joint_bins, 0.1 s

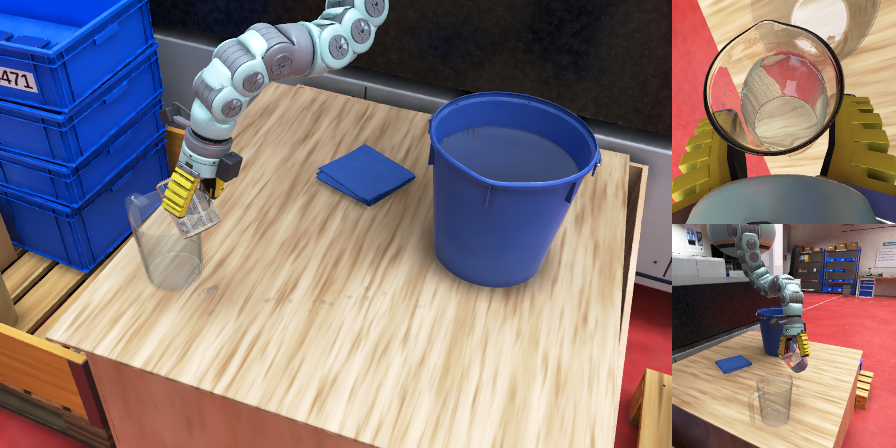R joints -20 -1 -12 26 -31 -28 66, 539 118 769, 30 -3 -95, -76 -61 -22, 60. Torso joints 658. Camera 668 974 1444, -30 -70 -65, -93 38 2

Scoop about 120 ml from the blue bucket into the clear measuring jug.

141 128 127 128 141 128 120 148 128
